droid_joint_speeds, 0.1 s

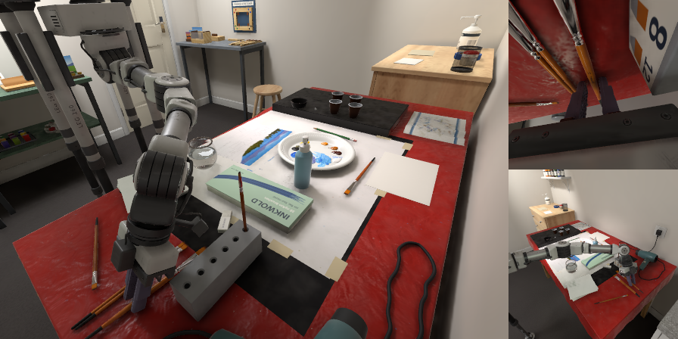R joints -3 83 85 46 76 72 55, 878 -343 15, -3 -47 -88, 100 -7 0, 20. Torso joints 522. Base. Camera 1187 -368 417, -55 62 -56, 76 64 -4

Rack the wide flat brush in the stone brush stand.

[0.00, 0.00, 0.00, 0.00, 0.00, 0.00, 0.00, 1.00, 0.000, 0.000, 0.000, 0.00]
